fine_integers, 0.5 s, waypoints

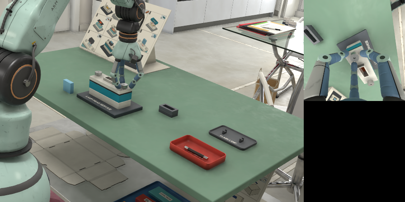R 466 130 82, 1 0 -100, -54 84 0, 33, tips 0 -25 147, 21 12 146, -22 12 147. Base. Camera -503 -867 629, 68 61 -40, 70 -71 10
46628,13050,8200,-8743,30099,-1,3327,0,-2453,14681,2136,1223,14643,-2172,1189,14701,0,0,0

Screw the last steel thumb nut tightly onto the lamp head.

46609,13066,8184,-22766,21629,-128,1983,0,-1595,14687,1602,955,14649,-1402,789,14710,-5,-18,1
